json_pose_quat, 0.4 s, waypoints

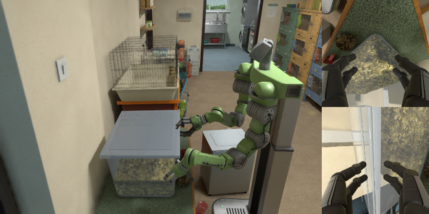R 511 54 1074, 89 0 -46, -46 0 -89, 40, tips 18 -28 147, 18 28 147, -18 28 147, -18 -28 147. L 540 301 903, 36 -40 -84, 71 71 -3, 90, tips 18 53 147, 18 -53 147, -18 -53 147, -18 53 147. Camera 526 1436 1856, 7 -91 -41, -100 -7 -1
{"right": {"position": [0.511, 0.054, 1.074], "rotation": [0.366, -0.605, 0.604, -0.367], "gripper": 0.040, "thumb": [0.018, -0.028, 0.147], "index": [0.018, 0.028, 0.147], "middle": [-0.018, 0.028, 0.147], "ring": [-0.018, -0.028, 0.147]}, "left": {"position": [0.540, 0.301, 0.903], "rotation": [0.252, 0.364, 0.889, -0.120], "gripper": 0.090, "thumb": [0.018, 0.053, 0.147], "index": [0.018, -0.053, 0.147], "middle": [-0.018, -0.053, 0.147], "ring": [-0.018, 0.053, 0.147]}}

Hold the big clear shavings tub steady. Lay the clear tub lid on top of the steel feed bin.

{"right": {"position": [0.510, 0.055, 1.073], "gripper": 0.028, "thumb": [0.018, -0.022, 0.147], "index": [0.018, 0.021, 0.147], "middle": [-0.018, 0.021, 0.147], "ring": [-0.018, -0.022, 0.147]}, "left": {"gripper": 0.066, "thumb": [0.018, 0.040, 0.147], "index": [0.018, -0.040, 0.147], "middle": [-0.018, -0.041, 0.147], "ring": [-0.018, 0.040, 0.147]}}
